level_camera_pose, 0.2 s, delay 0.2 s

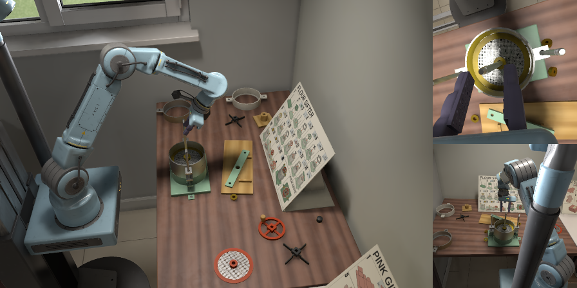R -140 914 1132, -56 83 -2, -4 0 100, 35. Camera 1153, -2 67 75, 100 4 0
R465728533444583498496500600035

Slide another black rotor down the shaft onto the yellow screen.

R472708546447582523540500592035
